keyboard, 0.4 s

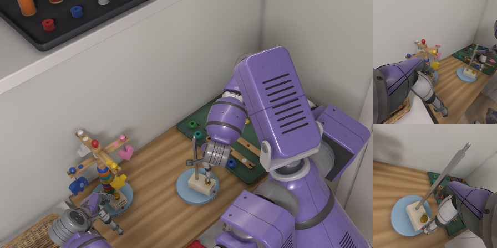R -1 1215 943, -4 100 -1, -6 1 100, 57, tips 15 -1 126, 20 96 127, 5 46 94, -10 40 66. L -269 1077 684, 47 87 17, 35 0 -94, 96, tips 15 12 123, 21 -106 124, 4 -106 125, -13 -107 122. Base. Camera 1344, -4 72 69, 100 6 0

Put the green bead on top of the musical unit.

R> z14 thumb 0 -2 0 index -2 2 -1 middle 0 1 -6
